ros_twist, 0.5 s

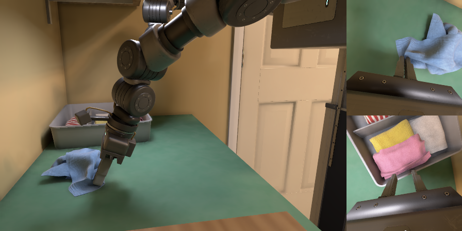R 580 -264 165, 26 -20 -94, -9 -98 19, 40. L 699 123 23, 41 -3 -91, 6 -100 6, 4. Base. Camera 617 674 301, -16 -96 -24, -99 16 0

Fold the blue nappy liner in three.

right_twist: {linear: {x: -0.040, y: 0.064, z: 0.001}, angular: {x: 0.24, y: 0.04, z: -0.34}}
right_gripper: {position: 0.037}
left_twist: {linear: {x: -0.049, y: 0.007, z: 0.103}, angular: {x: 0.00, y: -0.06, z: 0.00}}
left_gripper: {position: 0.005}
cmd_vel: {linear: {x: 0.000, y: 0.000}, angular: {z: 0.000}}
